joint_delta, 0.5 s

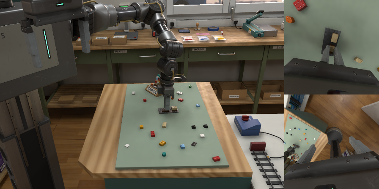R joints 153 0 -127 95 -47 60 -173, 454 -42 1362, 0 0 -100, 0 -100 0, 110. L joints 80 89 -116 115 -56 -14 -18, 270 544 901, 0 -1 -100, 77 -64 1, 15. Torso joints 849. Base. Camera 970 -316 1545, -63 63 -46, 72 70 -3

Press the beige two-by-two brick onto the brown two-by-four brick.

R498493498490500505497500 L483485489477529508489492 T499 B500500500
